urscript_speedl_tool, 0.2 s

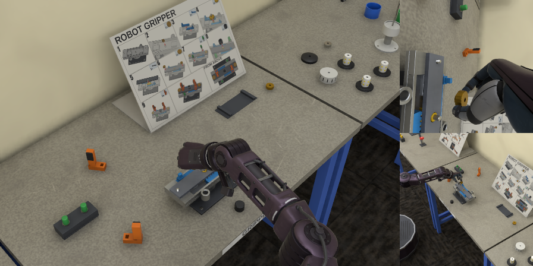R -15 931 845, 6 79 61, -100 0 9, 13, tips 13 22 104, 13 56 105, 5 38 52, -9 35 47, -18 35 43. Base. Camera 1046, 0 70 72, 100 0 0

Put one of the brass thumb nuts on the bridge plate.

speedl(in_tool([0.080, 0.077, -0.063, -0.20, 0.00, -0.26]), a=5)
rq_move(255)
set_thumb([0.000, 0.000, 0.000])
set_index([0.000, 0.000, 0.000])
set_middle([0.000, 0.000, 0.000])
set_ring([0.000, 0.000, 0.000])
set_little([0.000, 0.000, 0.000])
set_base([0.000, 0.000, 0.00])
